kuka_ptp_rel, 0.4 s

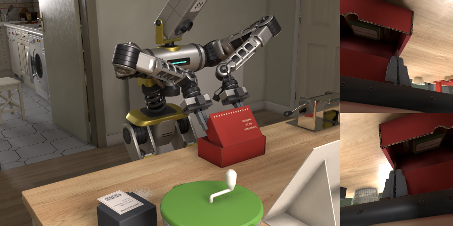R joints 110 28 -116 133 54 -77 115, 406 -80 896, 62 1 -79, 2 100 3, 2. L joints 122 28 -129 137 54 -68 121, 404 110 896, 62 1 -78, -4 100 -2, 2. Torso joints 337. Base. Camera 1569 -971 1397, -81 51 -29, 54 84 -3

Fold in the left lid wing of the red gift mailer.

R: PTP_REL {A1 -0.10, A2 -0.12, A3 -0.03, A4 0.23, A5 -0.38, A6 -0.52, A7 0.54}
R: GRIP(0.0)
L: PTP_REL {A1 1.14, A2 0.58, A3 0.30, A4 0.99, A5 0.97, A6 0.06, A7 -1.14}
L: GRIP(11.8)
